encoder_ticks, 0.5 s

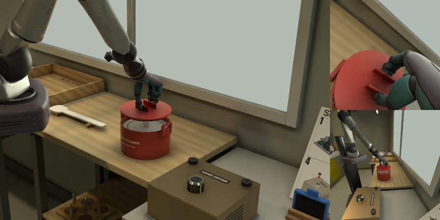R joints 32 33 39 123 -10 -2 -26, 484 81 169, 1 0 -100, 85 52 1, 39, tips 15 19 124, 24 72 125, 6 72 125, -10 43 56, -22 42 51. Torso joints 754. Base. Camera 88 -1333 735, 29 88 -37, 95 -30 2
2411,2428,2488,3450,1937,2020,1758,39,15,19,124,24,72,125,6,72,125,-10,43,56,-22,42,51,754,0,0,2048

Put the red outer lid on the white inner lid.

2382,2440,2453,3453,1932,1998,1750,24,17,39,120,23,62,123,6,63,123,-10,43,56,-22,41,52,754,0,0,2048
